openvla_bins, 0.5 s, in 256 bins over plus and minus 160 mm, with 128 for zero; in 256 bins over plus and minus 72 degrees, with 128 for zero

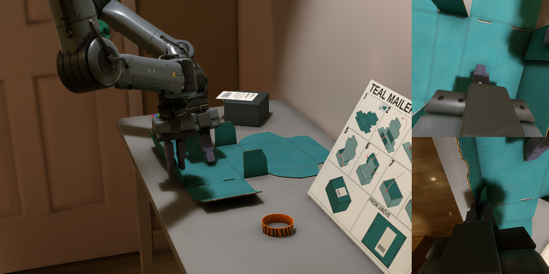R -73 67 1662, 4 93 36, 95 -14 27, 16. L 10 55 1784, 25 97 -6, -93 23 -28, 0. Base. Camera 706, -4 -93 -36

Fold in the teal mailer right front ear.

129 115 119 128 128 128 137 128 128 128 128 128 128 1 128 128 128
